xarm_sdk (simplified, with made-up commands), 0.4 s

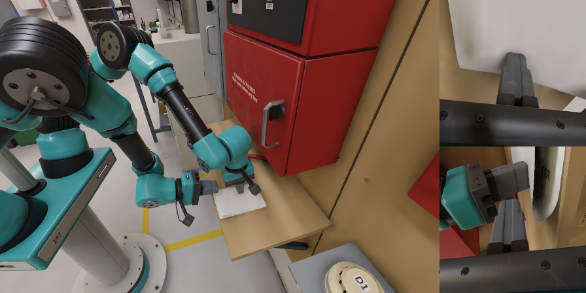R 627 -38 46, 93 27 -24, -23 -7 -97, 0. L 709 -16 14, 7 2 -100, -96 -28 -8, 0. Camera 687 -466 532, -5 79 -61, 100 1 -7
right.set_servo_cartesian([626.9, -38.3, 46.5, -104.0, -0.1, -73.5])
right.set_gripper_position(0)
left.set_servo_cartesian([708.9, -16.3, 13.7, -175.6, 0.1, -73.8])
left.set_gripper_position(0)

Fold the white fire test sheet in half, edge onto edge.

right.set_servo_cartesian([634.9, -36.1, 18.5, -104.0, -0.1, -73.5])
left.set_servo_cartesian([708.8, -16.1, 11.7, -175.6, 0.2, -73.8])
left.set_gripper_position(3)
